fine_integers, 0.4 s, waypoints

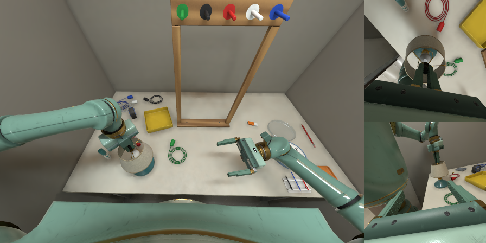R 288 -158 220, -16 98 -8, 99 16 -3, 110. L 328 223 212, 0 0 -100, 68 -73 0, 11. Base. Camera 114 2 671, 61 1 -80, 2 -100 0
28831,-15799,22037,-11555,-13210,-10339,11000,32796,22279,21199,29205,11536,-89,1113,0,0,0

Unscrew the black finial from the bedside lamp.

28852,-15807,22033,-11556,-13209,-10337,11000,32819,22186,21068,21279,23182,-106,726,-3,2,0
